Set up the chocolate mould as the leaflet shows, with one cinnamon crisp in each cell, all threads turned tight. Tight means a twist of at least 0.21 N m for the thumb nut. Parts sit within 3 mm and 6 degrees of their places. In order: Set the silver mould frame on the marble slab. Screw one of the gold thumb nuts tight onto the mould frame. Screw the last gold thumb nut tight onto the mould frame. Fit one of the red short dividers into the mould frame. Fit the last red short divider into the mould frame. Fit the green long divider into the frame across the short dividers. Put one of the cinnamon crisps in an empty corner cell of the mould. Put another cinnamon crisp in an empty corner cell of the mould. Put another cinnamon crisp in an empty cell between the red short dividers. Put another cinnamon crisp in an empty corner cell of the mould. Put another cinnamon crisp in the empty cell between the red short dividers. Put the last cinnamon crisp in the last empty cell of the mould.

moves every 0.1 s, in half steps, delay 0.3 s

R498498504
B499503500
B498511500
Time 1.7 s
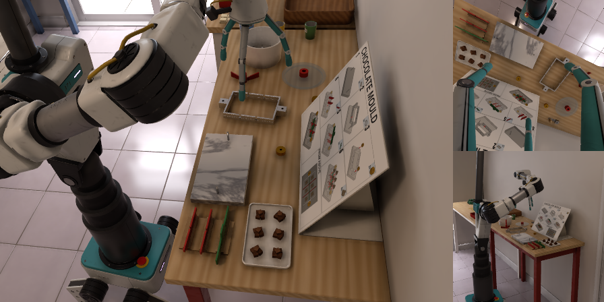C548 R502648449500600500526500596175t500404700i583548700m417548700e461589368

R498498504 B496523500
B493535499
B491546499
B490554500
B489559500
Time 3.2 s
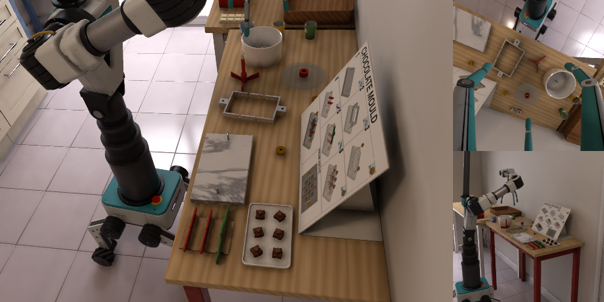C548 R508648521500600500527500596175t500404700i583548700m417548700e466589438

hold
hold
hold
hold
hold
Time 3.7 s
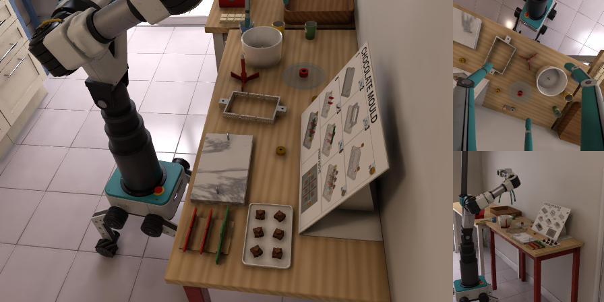C548 R508648526500600500527500596175t500404700i583548700m417548700e466589443

hold
hold
hold
hold
R498514488500486500500t500503500i497499500m503499500
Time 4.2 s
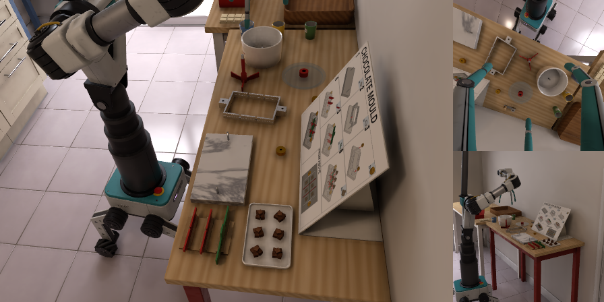C548 R508648526500600500527500596175t500404700i583548700m417548700e467589445

R500534472500468500500t500509500i492496500m508496500
R505560448500442500500t500512500i490494500m510494500
R508582427500422500500t500511500i491494500m509494500e510568426
R509600411500406500500t500511500i491494500m509494500
R508610404500398500500t500509501i489494502m511494502
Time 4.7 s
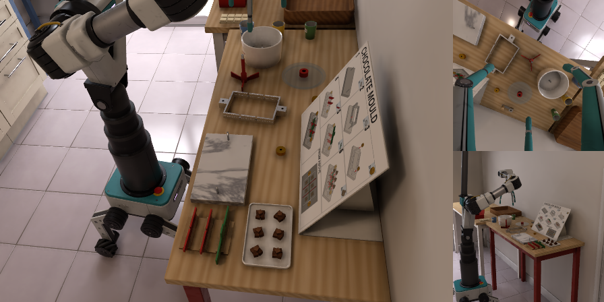C548 R508652522500600500511500599161t500413700i575544700m425544700e467593440

R507614400500392500500t500500499i500500499m500500499
R509614399499390498500t500500499i500500499m500500499e485594410
R509612401499392498500t500513501i485491501m515491501e478584418
R510608406499396498500t500502500i499499500m501499500e473578424
R506598421499412498500e474566439
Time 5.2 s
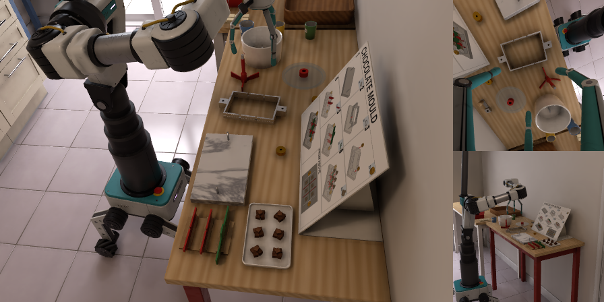C548 R511675501500600501442499581143t500422699i567539700m433539700e467612421

R504586438499430498500
R503572462499456498500i503502499m497502499
R501556482500476500500
R501536494498490501500
hold
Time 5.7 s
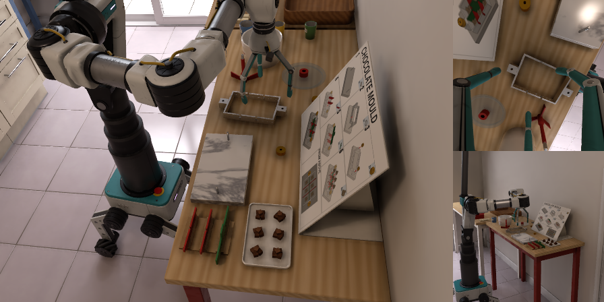C548 R512696485500600500406500534139t500424699i566538700m434538700e462625408

hold
hold
R498498501
hold
hold
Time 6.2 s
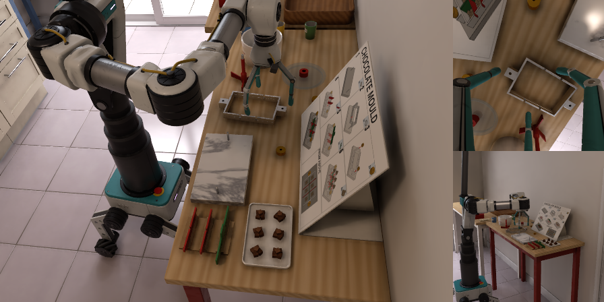C548 R512701484500600500404500529139t500424699i566538699m434538699e462628408

hold
R498496504
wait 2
R499514506
R499532506
R499546506
R500544503500500497500t500504500i497499500m503499500
R500530503t500509500i493496500m507496500
R498516501t500513500i489494500m511494500
Rt500513500i489494500m511494500
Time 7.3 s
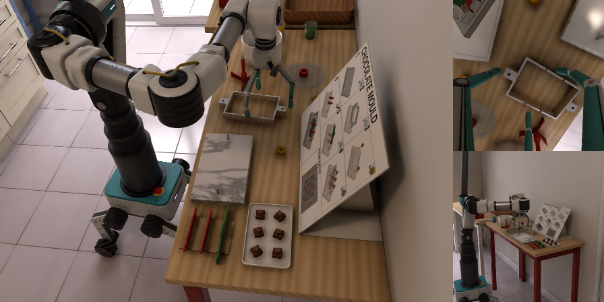C548 R513706484499600500404499529139t500424699i566538699m434538699e462632408

Rt500503501i497498501m502499501
Rt500507501i490494501m509495501
Rt500512501i482490501m517490501
Rt500514500i479489500m521489500
Rt500514500i480490501
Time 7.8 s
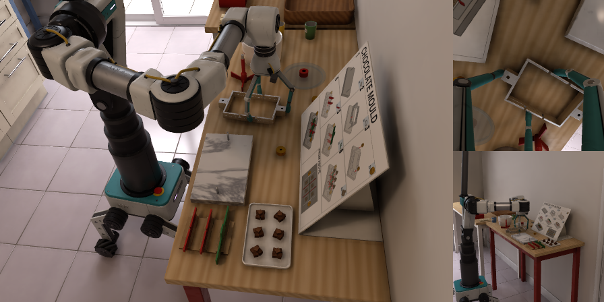C548 R513709484501600500404501529124t500433699i561535699m440534699e462633407

R498482501
R498454501i480490501
R488426482500512500500
R471412447500532500500e463450453
R451420409500554500500t500511500i479491500m521491500
R438440380501570502500
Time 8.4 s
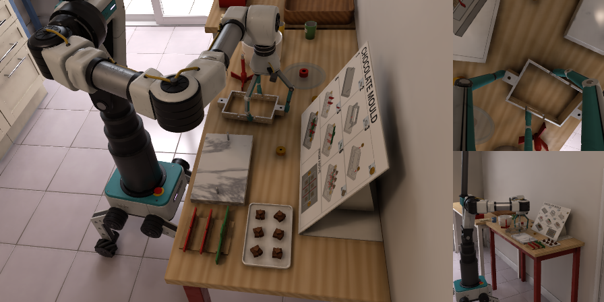C548 R513705484501600500404501530120t500436699i559534700m442533700e461630407

R430460367501578502500
R428470361501582502500e384488398
R429470362501584502500e377490406
R429470362500584503500e370490414
R429470362500582503500i478492500m522491500e365494423
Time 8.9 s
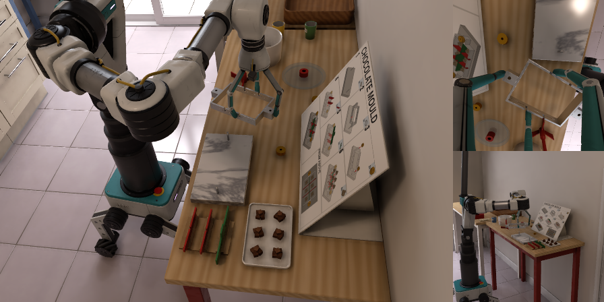C548 R502692462501600500426501567120t500437699i559534700m442533700e443624387

R429472362500582503500e364498434
R431476368500578503500e363502443
R436482380501572502500i479492500m521493500
R449498403500558503500
R462516433498542501500
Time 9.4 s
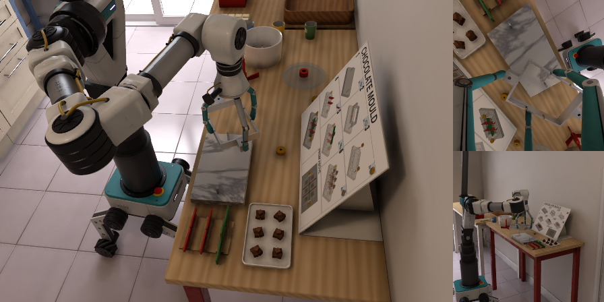C548 R487687432501600501478500598120t500437699i559534700m442534700e414623371

R479534461498526501500
R489542483i478493501
R493536495
R498520501
Rt500509501i477492500m522493500
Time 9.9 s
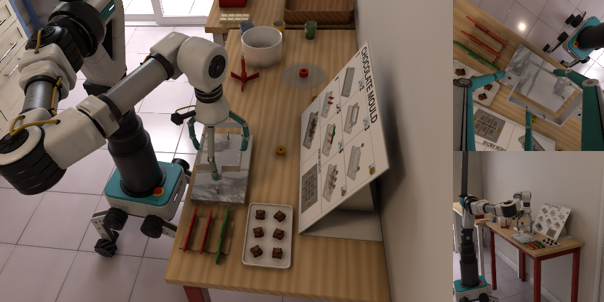C548 R478690415501600500514500599120t500437699i559535700m442534700e400626367

hold
hold
R497496502502500499500t500508500i478493500
hold
hold
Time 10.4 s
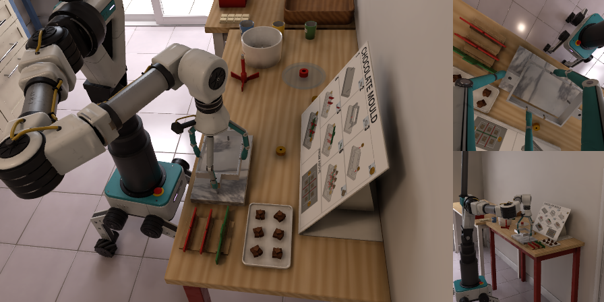C548 R478694414500600500514500599120t500438700i559535700m442535699e400627367

R500496503
R500500503
R499506506501502502500
R498510504
R498510504t500507500i478494500m522494500
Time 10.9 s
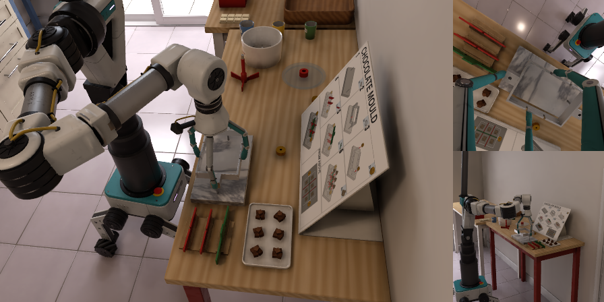C548 R478694414501600500514499599120t500438699i559535700m442535699e399627367

R500510503500500500500
R498510504
R498510504
R498510504
R498510501
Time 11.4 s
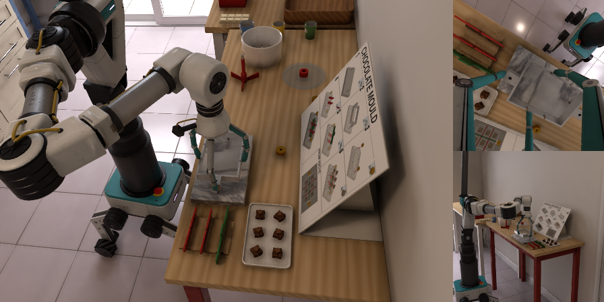C548 R478697415500600501515499599120t500438699i559536700m442536699e400628367

R498510501
R498510501
R498496504
Rt500506501i477494501m523493501
hold
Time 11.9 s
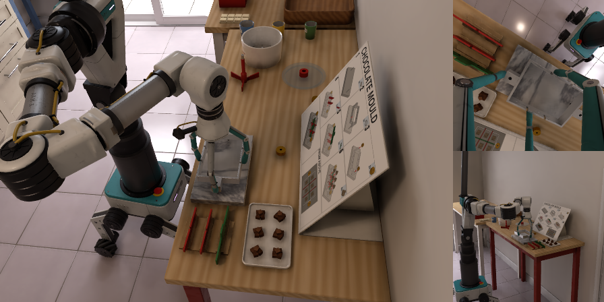C548 R478699415500600501515499599120t500438699i560536699m442536699e400629366

Rm522493500
Rt500506500i476494500
hold
R500496503i477494500
R500494503
hold
R500496503
R500500503
R498506504
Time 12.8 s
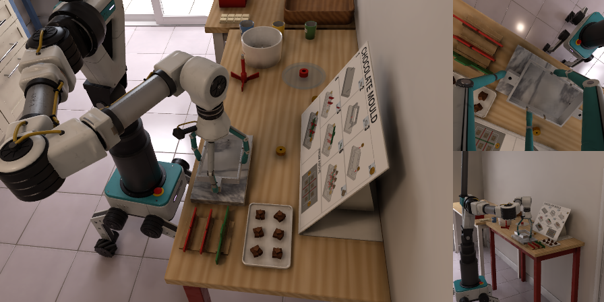C548 R478698415500600501515499599120t500438700i559536699m442536700e400629367

R497510502
R497514502
R500496503
hold
hold
hold
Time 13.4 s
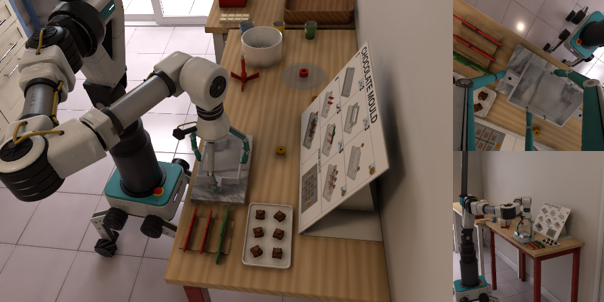C548 R478699415501600501515499599120t500438700i560536699m442536699e399629366

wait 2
R497498502
R497496502
R497494502
R497496502
R498498501
R498502501
R500506503
R498510504
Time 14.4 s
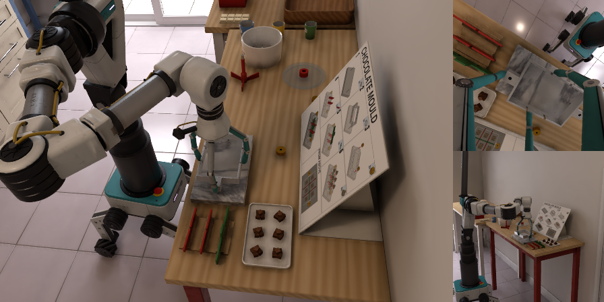C548 R478698415500600501515499599120t500438700i559536699m442536699e399629366

R498512504
R497510502
R498510501
R500510503
R500510503
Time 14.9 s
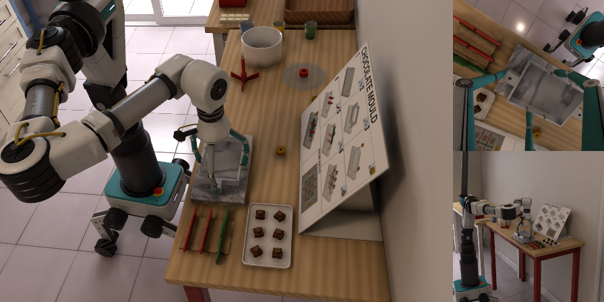C548 R478701415500600501515499599120t500438700i559536699m442536699e399630366

R498510504
R497510502
hold
R500502503
hold
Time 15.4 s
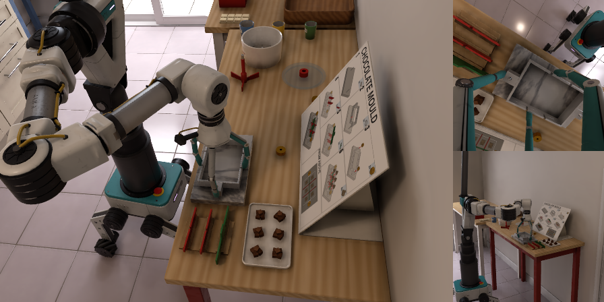C548 R478704415500600501515499599120t500438700i559536699m442536699e400631366

hold
R498496501500500500500
hold
hold
hold
R498496501500500500500
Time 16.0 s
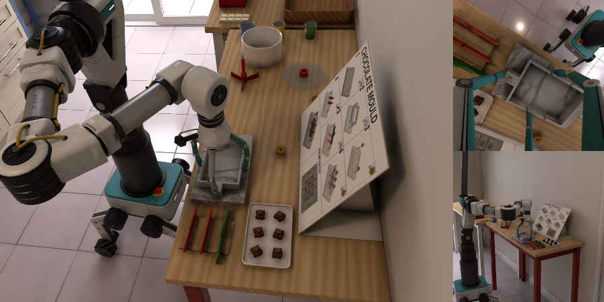C548 R478704415500600501515499599120t500438700i559536699m442536699e399631366

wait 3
R498498504t500504500i481495501m518495501
R499502506497500500500t500502500i493498501m507498501
Rt500499500i501500500m499500500
R500502503t500499500i501501500m499501500
Rt500498500i501501500m499501500
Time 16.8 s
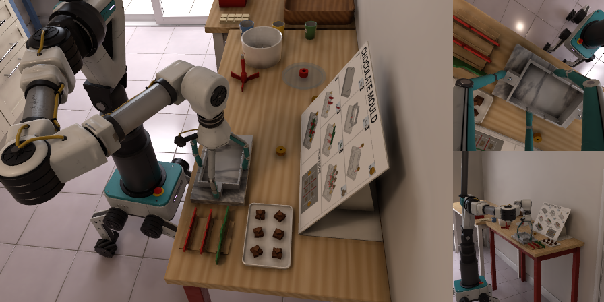C548 R478704414500600501515499599121t500438700i560536699m442536699e399631366

Rt500498500i501502500m499502500
Rt500494500i504502500m496502500
Rt500489500i507503500m493503500
Ri505502500m495501500
Ri501500500m498499500
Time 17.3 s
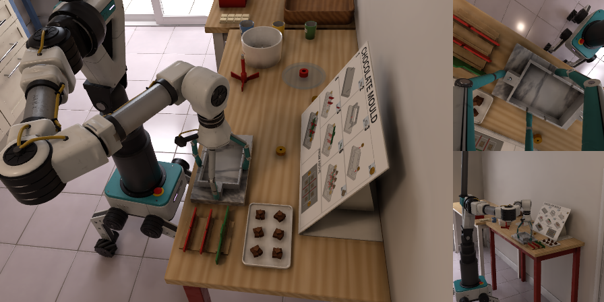C548 R478705414500600500515500599128t500434700i563538699m439538699e399631366

R498484504i498498500
R500458503
R502424506500498500500
R505388509
R519374524500492500500t500505500i495497500m505497500
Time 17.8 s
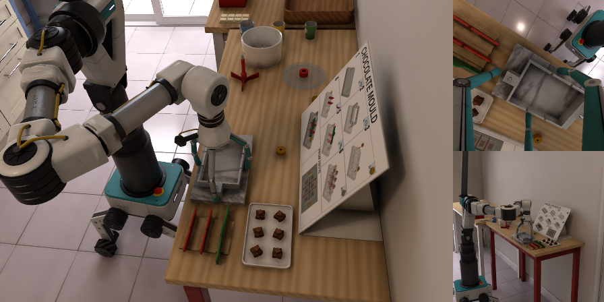C548 R478703415500600500515500599139t500425700i566539699m434538699e399631366

R539376546500482500500t500511500i490494500m510494500e565450520
R564402572498472501500t500512500i489493500m511494500e595454530
R585436591498462501500t500512500i489493500m511494500e619462544
R598468604498458501500t500512500i489494500m511494500e626474553
R603486610500456500500t500512500i489494500m511494500
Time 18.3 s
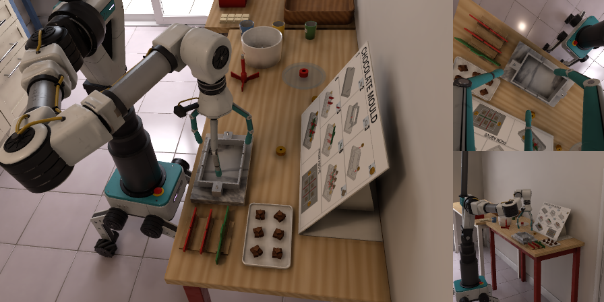C548 R484679420501600500506500600118t500435700i557533699m443533699e409622369

R604494612500456500500t500512500i489494500m511494500
R604498612502456499500t500512500i489494500m510494500
R604500612500456497500t500512500i490494500m510494500
R604498612500454497500t500512500i490494500m510494500e607498594
R604498612499454498500t500512500i490494500m510494500e601496601
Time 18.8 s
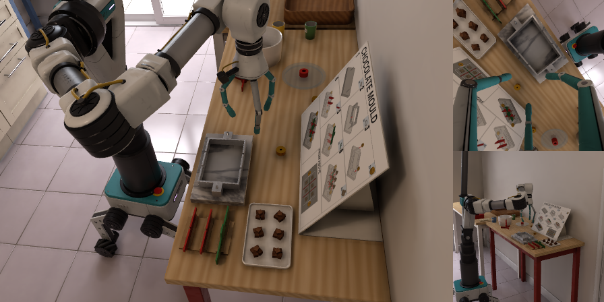C548 R505676443499600500475500597080t500454700i540523699m460523699e438618384

R604498612499454498500t500501500i495497500m505497500e594494609
R604498612500456497500t500505499i494497499m506496499
R603498610500456497500t500503500i499499500m502499500
R601504609500456497500t500505500i496498500m504498500
R597512607499456498500t500502500i497498500m503498500
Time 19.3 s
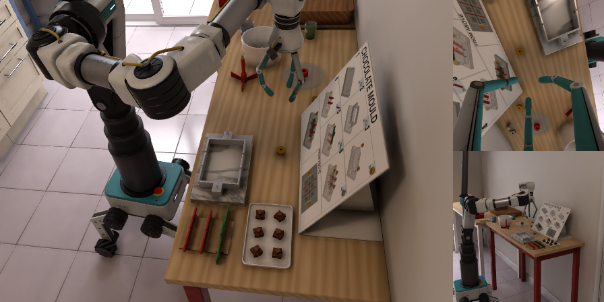C548 R528676466499600500444500583053t500466699i528516699m472516699e460617407

R585524594499462498500t500507498i489494498m511494498
R564536572500472497500t500501500i499500500m501500500e536516597
R544548549500480497500i502501501
R529554530500486497500
R519560521
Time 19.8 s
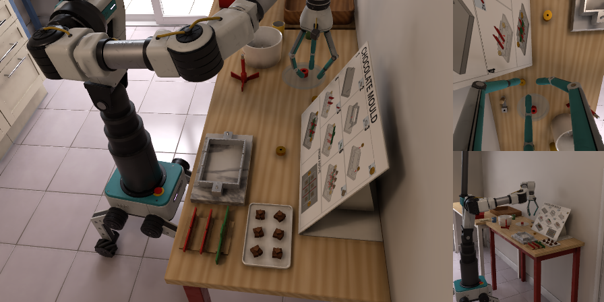C548 R548679487499600500422499563034t500475698i520512698m480511698e474619434

R511562514
R503564508500498500500
R501564504
R498562504
R498556504
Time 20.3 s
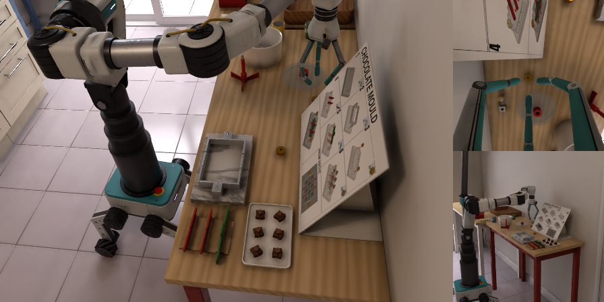C548 R553692491499600500419500558043t500472699i524514699m476514699e476626440

R497544502
hold
hold
hold
hold
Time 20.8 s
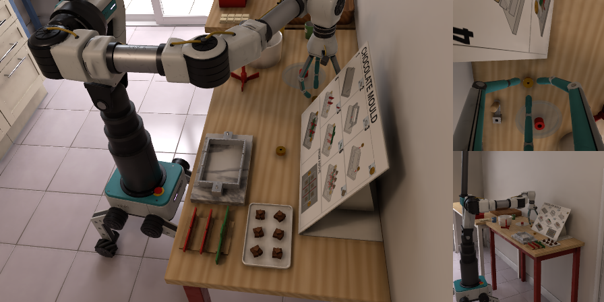C548 R553704491499600500418499558043t500472699i524514699m476514699e476632440

R498512501500500497500t500503499i496498499m503498499e502502499
R498524501t500507499i491495498m508495498
R498530501t500500501i500500501m500500501
R501528502t500500501i500500501m499500501
R498518501t500503500i498499501m502499501
R498510501t500506500m504498500
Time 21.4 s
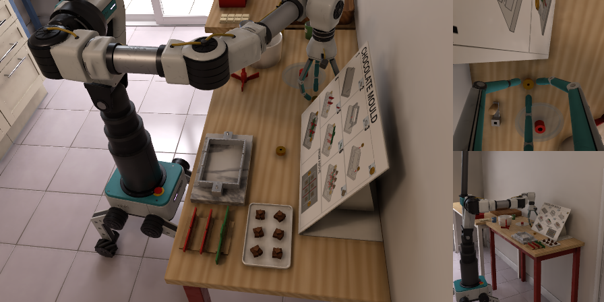C548 R553706491500600500418500558032t500477699i519511698m481511698e476633439

Rt500505500i496497500m504498500
Rt500504500i497498500m503498500
Rt500504499i494497499m505497499
Rt500508497i488493496m511493496
Rt500509497i487493495m512493496
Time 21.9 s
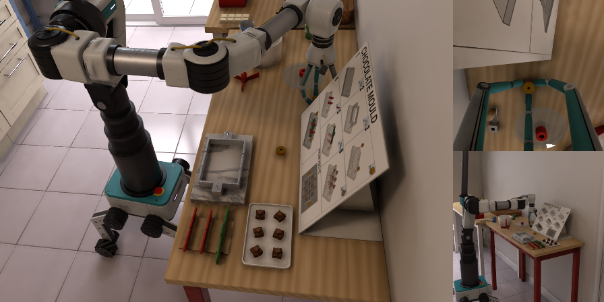C548 R553710491500600500418500558026t500481699i517509700m483510699e476635439

hold
R494486502500498500500i489493496
R487462500500494500500
R463448491500482500500
R423448480500464500500
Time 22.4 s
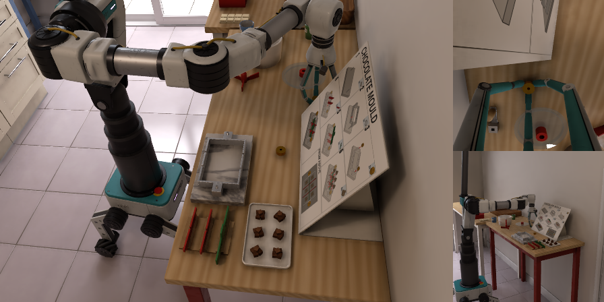C548 R553710491500600500418500557022t500483699i515508699m484509699e476635439

R388458469500448500500e461478390
R368466462500438500500t500509497i487493495m513493495
R360470455498432501500t500511497i485492495m515491495
R359472451498430501500t500512496i484491494m517490494
R362472441500430503500
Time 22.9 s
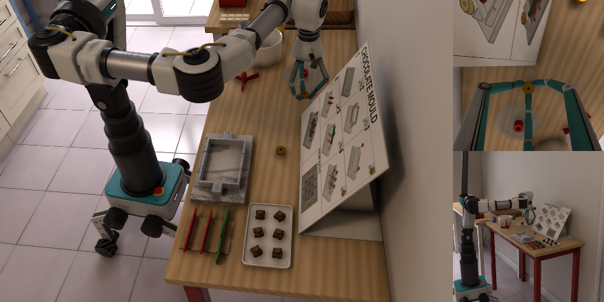C548 R537701486501600500406501534022t500483699i515508699m484509699e470630422

R367472435500430503500e424488394
R374470424500428503500
R379472415498428504500t500511497i483492494
R387472409498430504500
R393474406500432503500
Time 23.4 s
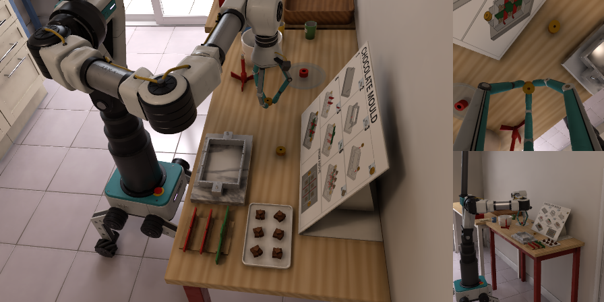C548 R509695473502600500401502483021t500483698i515508699m485509699e455628398

R405480415498440501500
R423494431498452501500
R447510453498468501500
R471526477500482503500e464512477
R488528492
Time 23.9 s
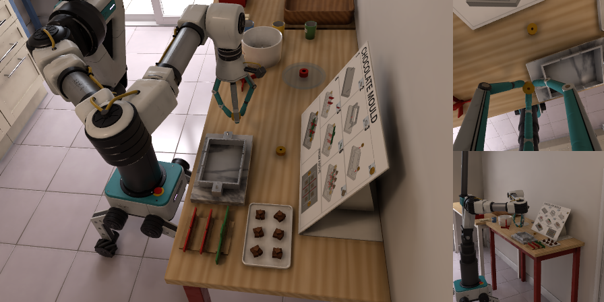C548 R487691454501600500420501440021t500483698i515508699m485509699e434628380

hold
R498506501i483493494
hold
hold
hold
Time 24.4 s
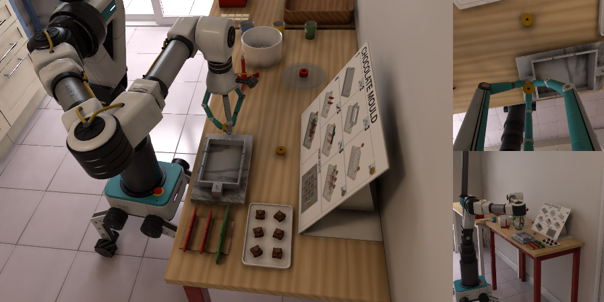C548 R483695451500600500425500434021t500483698i515508699m485509699e429629377

hold
R500502503
R500506503500498500500
R500510503
R500510503
R500508503
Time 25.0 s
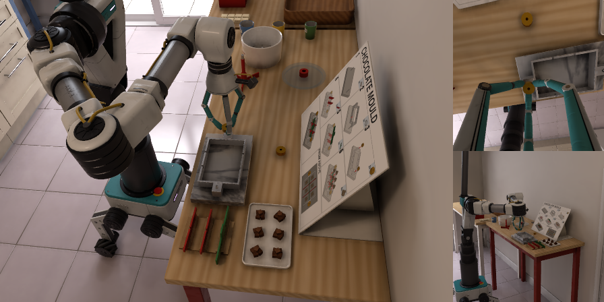C548 R483696451500600500425500434021t500483698i514508699m484509699e429630377

R500508503
R498508501
R498508501
hold
hold
